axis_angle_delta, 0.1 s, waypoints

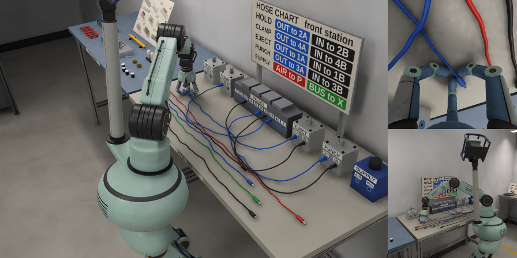R 383 518 1, 2 13 -99, -44 89 11, 17, tips 0 -16 132, 15 9 133, -14 8 133. Base. Camera -401 -1117 1004, 37 74 -56, 88 -48 -7

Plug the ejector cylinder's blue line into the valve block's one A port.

position: -0.2 0.1 -0.2; rotation: 0.26 0.08 0.96 0.6; gripper: 0.0; thumb: 0.0 0.7 0.1; index: -0.8 -0.5 0.0; middle: 0.9 -0.5 -0.1
base: 0.0 0.0 0.0
